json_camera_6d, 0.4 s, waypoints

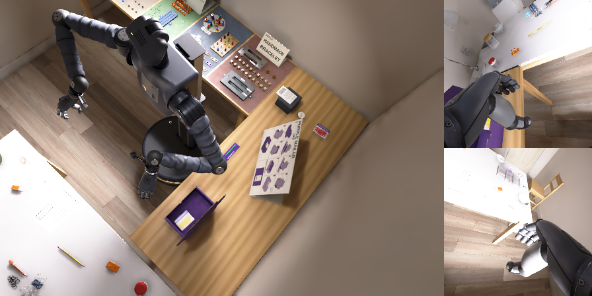R -767 -174 1568, -10 36 93, -89 38 -24, 52, tips 14 13 125, 21 80 125, 3 80 125, -13 81 121, -28 83 109. L -380 198 1536, -11 35 93, 35 -86 37, 66, tips 15 -6 125, 21 -88 126, 4 -87 125, -12 -88 122, -28 -89 109. Base. Camera 1683, 10 -35 -93
{"right": {"position": [-0.767, -0.174, 1.568], "rotation": [0.440, 0.854, -0.279, -0.892, 0.381, -0.241], "gripper": 0.052, "thumb": [0.014, 0.013, 0.125], "index": [0.021, 0.080, 0.125], "middle": [0.003, 0.080, 0.125], "ring": [-0.013, 0.081, 0.121], "little": [-0.028, 0.083, 0.109]}, "left": {"position": [-0.380, 0.198, 1.536], "rotation": [-0.929, -0.369, 0.032, 0.354, -0.860, 0.367], "gripper": 0.066, "thumb": [0.015, -0.006, 0.125], "index": [0.021, -0.088, 0.126], "middle": [0.004, -0.087, 0.125], "ring": [-0.012, -0.088, 0.122], "little": [-0.028, -0.089, 0.109]}, "base": [0.000, 0.000, 0.000]}

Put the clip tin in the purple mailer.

{"right": {"position": [-0.768, -0.171, 1.568], "rotation": [0.440, 0.854, -0.278, -0.893, 0.383, -0.238], "gripper": 0.052, "thumb": [0.014, 0.013, 0.125], "index": [0.021, 0.080, 0.125], "middle": [0.003, 0.080, 0.125], "ring": [-0.013, 0.082, 0.121], "little": [-0.028, 0.084, 0.109]}, "left": {"position": [-0.381, 0.200, 1.537], "rotation": [-0.929, -0.368, 0.033, 0.354, -0.861, 0.365], "gripper": 0.066, "thumb": [0.015, -0.007, 0.125], "index": [0.021, -0.087, 0.126], "middle": [0.004, -0.087, 0.125], "ring": [-0.012, -0.089, 0.122], "little": [-0.028, -0.090, 0.109]}, "base": [0.001, 0.000, 0.067]}
